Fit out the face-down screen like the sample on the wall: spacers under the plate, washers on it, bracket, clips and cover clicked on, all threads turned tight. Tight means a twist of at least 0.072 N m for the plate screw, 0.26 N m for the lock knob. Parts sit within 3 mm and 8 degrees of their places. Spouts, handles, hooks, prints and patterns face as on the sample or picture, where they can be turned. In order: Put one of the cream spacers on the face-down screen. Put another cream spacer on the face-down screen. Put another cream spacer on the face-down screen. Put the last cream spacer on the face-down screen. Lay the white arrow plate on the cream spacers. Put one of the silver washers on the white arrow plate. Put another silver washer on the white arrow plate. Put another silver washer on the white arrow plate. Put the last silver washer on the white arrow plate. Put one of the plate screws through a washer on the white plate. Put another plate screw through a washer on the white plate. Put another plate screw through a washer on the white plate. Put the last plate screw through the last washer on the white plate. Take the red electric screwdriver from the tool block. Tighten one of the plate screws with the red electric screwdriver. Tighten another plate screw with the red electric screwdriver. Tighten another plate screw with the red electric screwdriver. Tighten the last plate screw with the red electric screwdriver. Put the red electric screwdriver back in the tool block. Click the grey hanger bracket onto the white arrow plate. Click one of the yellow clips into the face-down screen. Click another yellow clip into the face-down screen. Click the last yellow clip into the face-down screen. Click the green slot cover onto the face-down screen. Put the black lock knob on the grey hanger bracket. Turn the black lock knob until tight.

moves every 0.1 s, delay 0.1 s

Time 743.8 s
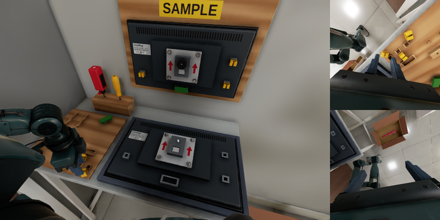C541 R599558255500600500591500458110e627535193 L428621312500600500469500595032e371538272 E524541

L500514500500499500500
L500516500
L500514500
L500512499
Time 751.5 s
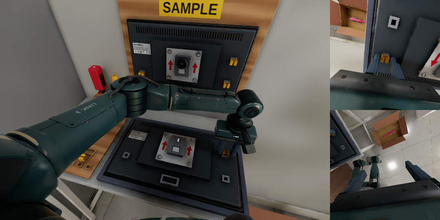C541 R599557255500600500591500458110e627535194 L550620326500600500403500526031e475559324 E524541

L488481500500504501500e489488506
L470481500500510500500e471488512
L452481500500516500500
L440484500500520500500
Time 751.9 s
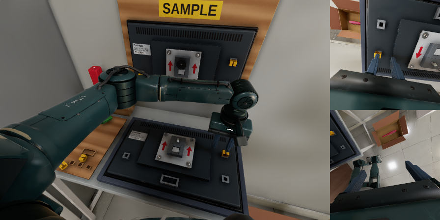C541 R599558255500600500591500458110e627535193 L541613326500600500407500536031e469555327 E524541

L435489500500522500500
L434494500500522500500
L433496500500523501500e434493496
L432498499500523501500e434492490
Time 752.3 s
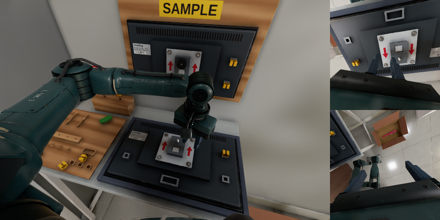C541 R599558255500600500591500458110e627535193 L514608326501600501422500563031e443552331 E524541

L433500499499523501500e435493484
L433502500499523501500e435494477
L433502500500523500500
L433503499500522500500
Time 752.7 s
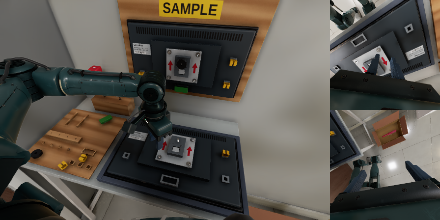C541 R599558255500600500591500458110e627535193 L486608326500600500448500585031e414549324 E524541

L433504499500522501500
L434506500500522501500
L434508500499523501500
L434509500500523500500
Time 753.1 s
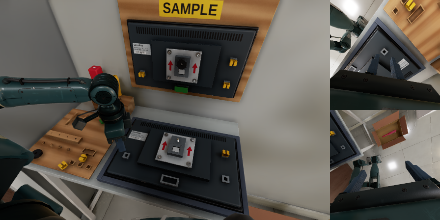C541 R599558255500600500591500458110e627535193 L458610326500600500478500597031e389546306 E524541

L436511500500522500500
L438515500500521500500
L444519500500519501500
L461519500500514501500
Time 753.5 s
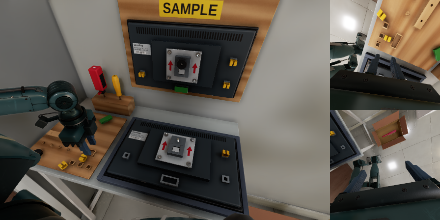C541 R599558255500600500591500458110e627535193 L431615325501600500509500600031e375541283 E524541

L479517500500508500500
L492510500
L497504500
hold
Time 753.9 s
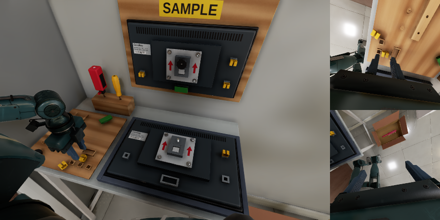C541 R599558255500600500591500458110e627535193 L422621325500600500519500598031e372539276 E524541

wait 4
L501499500
hold
hold
hold
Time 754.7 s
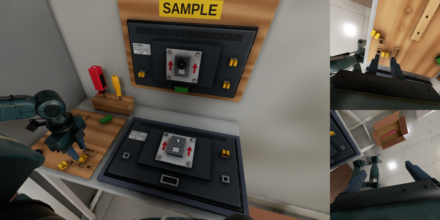C541 R599558255500600500591500458110e627535193 L422621325500600500519500598031e372539276 E524541

L500505500
L499510500500499500500
L499514500
L500516500500499500500
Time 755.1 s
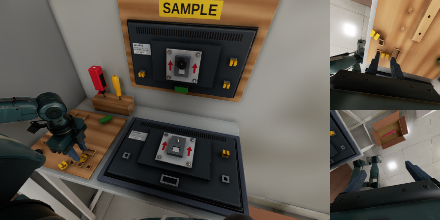C541 R599558255500600500591500458110e627535193 L422624325500600500518500598031e373539277 E524541

L500515500
L500512500
L500507499
hold
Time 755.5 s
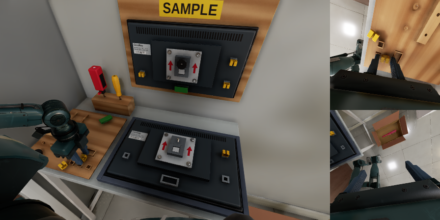C541 R599558255500600500591500458110e627535193 L422630325500600500518500598031e373540280 E524541

hold
L500500500500500500483
hold
hold
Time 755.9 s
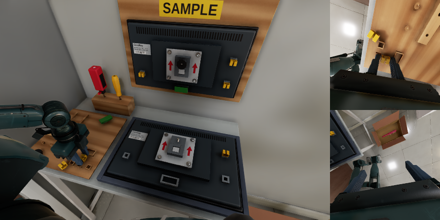C541 R599558255500600500591500458110e627535193 L422630325500600500518500598025e373540280 E524541

hold
hold
L500500500500500500491
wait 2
L500498500
L501495500
L504489500500499500500
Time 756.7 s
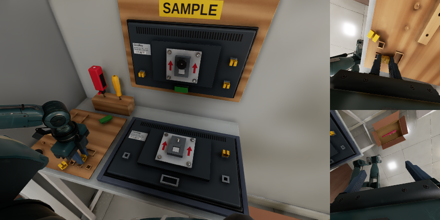C541 R599558255500600500591500458110e627535193 L422629325500600500518500598021e373540279 E524541

L510483498500496500500e498503498
L527477495500490500500
L544475493500485500500
L555478491500481501500
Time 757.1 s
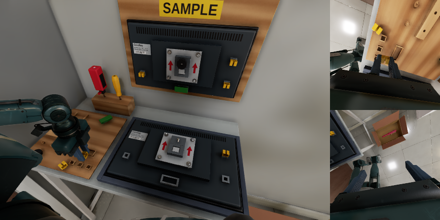C541 R599558255500600500591500458110e627535193 L428623324500600500511500599021e374541280 E524541

L560481490500479500500
L562484489499478500500
L562487489499478500500e538508554
L563489489500478500500e547507554
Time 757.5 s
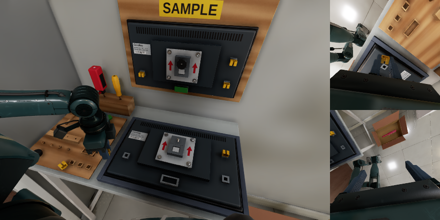C541 R599558255500600500591500458110e627535193 L452614320500600500482500598021e382545297 E524541

L563490489500477500500
L563493489500477499500
L564494489500477499500
L564495489500477500500
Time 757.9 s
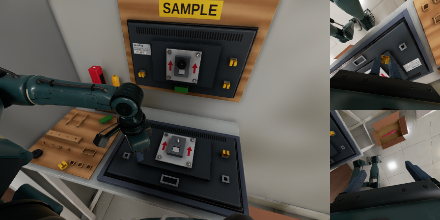C541 R599558255500600500591500458110e627535193 L483610315500600500447500585021e412550323 E524541

L564495489500477500500e569503525
L565496489500477499500
L564498489500478499500
L563501489500478499500
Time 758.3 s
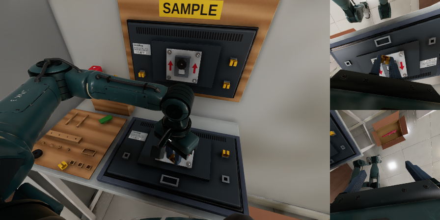C541 R599558255500600500591500458110e627535193 L507608311499600500425499566021e435551330 E524541

L564504489500478499500
L561508490500478500500
L555511491500480500500
L538514494501486499500e536506489
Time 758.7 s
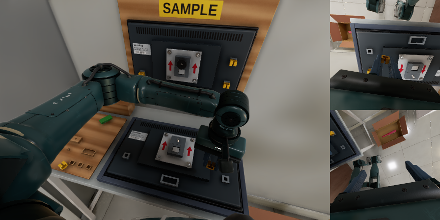C541 R599558255500600500591500458110e627535193 L534609306499600500408499539021e462554329 E524541

L522515496501492499500
L508510500500497499500
L502505501
L500501501
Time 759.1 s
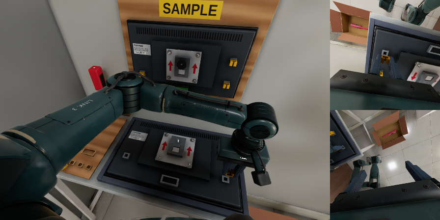C541 R599558255500600500591500458110e627535193 L545615304499600500403499525021e473557325 E524541

hold
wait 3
L499500501
hold
hold
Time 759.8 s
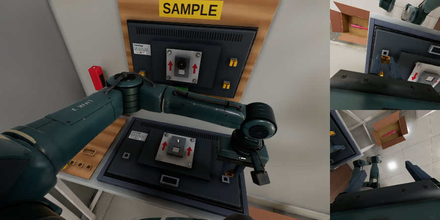C541 R599558255500600500591500458110e627535193 L545615304500600500403500525021e473557325 E524541

hold
L500507499
L500514499
L500517499
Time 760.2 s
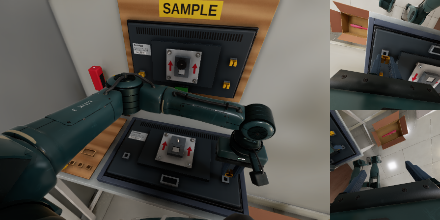C541 R599558255500600500591500458110e627535193 L545617304500600500403500525021e473558325 E524541

L500516499
L500513500
L500509500
L500505500
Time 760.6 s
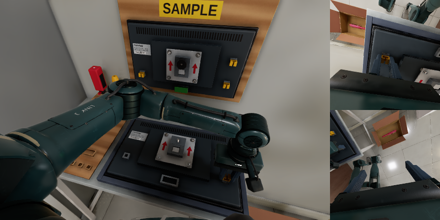C541 R599558255500600500591500458110e627535193 L545623304500600500403500525021e473561324 E524541

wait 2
L500507500
L500511500
L500515500
L499518500
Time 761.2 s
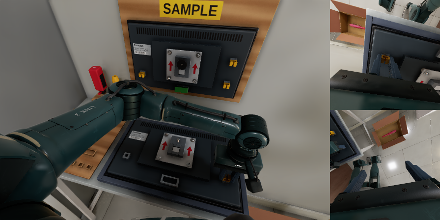C541 R599558255500600500591500458110e628535194 L545623304500600500403500525021e473562324 E524541

L499519500
L499518500
L499514500
L499509500
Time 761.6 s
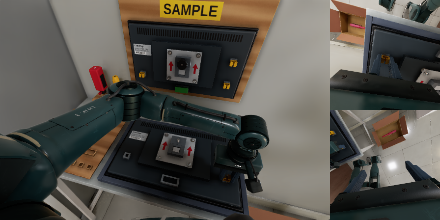C541 R600558255500600500591500458110e628535194 L545623305500600501403500526021e473562325 E524541

L499504500
L500499500
hold
L500498500
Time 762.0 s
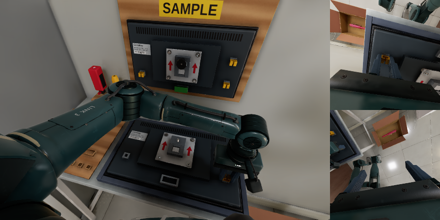C541 R599558255500600500591500458110e627535193 L545623304500600500403500526021e473562324 E524541

hold
hold
L500498500500499500510
hold
hold
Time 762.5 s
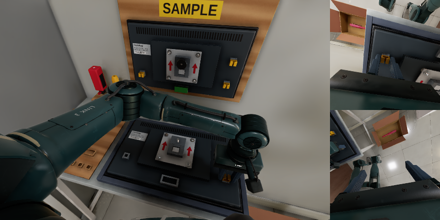C541 R599558255500600500591500458110e627535193 L545623304500600500403500525031e473562324 E524541

hold
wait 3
L500493500e500493502
L499485500
L496482501500499500500
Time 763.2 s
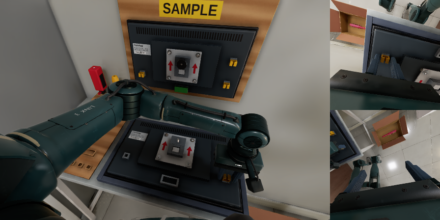C541 R599558255500600500591500458110e627535193 L545622304500600500403500525031e473561324 E524541

L489482502500497500500
L472481504500493500500
L455482506500489500500
L443485508500485501500
